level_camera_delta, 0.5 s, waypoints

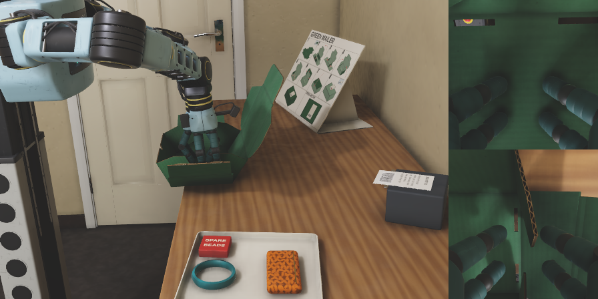R -57 463 1204, 11 99 0, 4 0 -100, 28, tips 18 -22 133, 19 22 130, -19 25 131, -19 -25 131. L -91 518 1372, 1 100 0, 100 -1 1, 29, tips 19 24 130, 19 -21 129, -19 -22 129, -19 23 130. Base. Camera 534, -2 34 94, 100 5 0

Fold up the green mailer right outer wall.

R501501500500500500472t500514498i500484495m500499500r500501500 L499510502500501501511t500504501i500493502m500495502r500505502 B500500500
